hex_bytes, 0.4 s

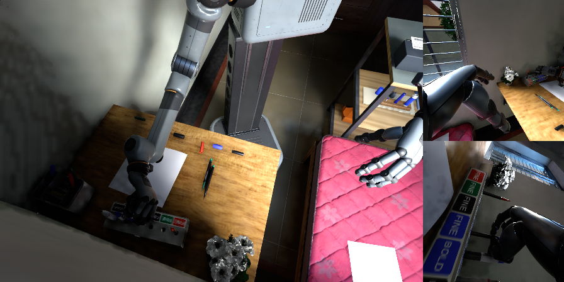R -232 655 123, -44 27 -86, 82 -26 -50, 0, tips 17 34 107, 25 54 109, 6 44 68, -13 41 61. L 357 489 245, -63 77 7, 33 18 92, 96, tips 17 13 122, 29 -106 123, 6 -107 125, -18 -107 121. Base. Camera 754, -1 86 51, 100 1 0

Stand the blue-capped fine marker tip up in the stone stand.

8247F780B800800800FFF8077EC80C800800800800800800800800800800800800800800800000800800800800800800800800800800800800800800800
